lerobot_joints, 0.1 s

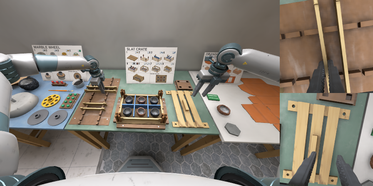R joints 89 66 -85 118 -89 94 -126, 511 -371 139, 0 0 -100, -3 -100 0, 50. L joints 96 43 -114 93 -87 70 -43, 643 295 21, 0 1 -100, 100 -3 0, 9. Torso joints 685. Base. Head 0 49. Camera 134 -1 583, 66 0 -75, 0 -100 0
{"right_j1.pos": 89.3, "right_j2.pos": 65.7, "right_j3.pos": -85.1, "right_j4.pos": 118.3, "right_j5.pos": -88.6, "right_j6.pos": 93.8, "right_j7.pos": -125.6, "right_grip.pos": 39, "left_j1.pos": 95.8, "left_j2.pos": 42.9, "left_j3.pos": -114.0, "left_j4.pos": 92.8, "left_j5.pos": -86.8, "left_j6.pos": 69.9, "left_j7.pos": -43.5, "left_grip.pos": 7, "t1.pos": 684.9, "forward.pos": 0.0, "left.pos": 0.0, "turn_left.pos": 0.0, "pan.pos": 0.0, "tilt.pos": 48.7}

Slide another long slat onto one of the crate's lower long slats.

{"right_j1.pos": 89.3, "right_j2.pos": 65.7, "right_j3.pos": -85.1, "right_j4.pos": 118.3, "right_j5.pos": -88.6, "right_j6.pos": 93.8, "right_j7.pos": -125.6, "right_grip.pos": 39, "left_j1.pos": 95.8, "left_j2.pos": 42.9, "left_j3.pos": -114.0, "left_j4.pos": 92.7, "left_j5.pos": -86.8, "left_j6.pos": 69.9, "left_j7.pos": -43.5, "left_grip.pos": 0, "t1.pos": 684.9, "forward.pos": 0.0, "left.pos": 0.0, "turn_left.pos": 0.0, "pan.pos": 0.0, "tilt.pos": 48.7}
